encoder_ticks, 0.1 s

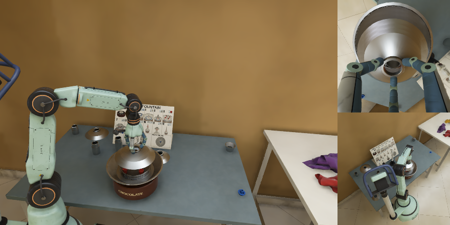R joints 60 -2 101 12 74 -64, 241 -322 251, 0 0 -100, 100 2 0, 48, tips 0 -33 146, 26 15 146, -29 17 146. Torso joints 58. Base. Camera -596 -556 913, 88 7 -47, 10 -99 4
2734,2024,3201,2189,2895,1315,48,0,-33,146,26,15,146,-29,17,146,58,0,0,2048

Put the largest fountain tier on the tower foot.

2730,2023,3207,2186,2888,1320,34,0,-7,135,-7,-4,127,4,-2,128,58,0,0,2048
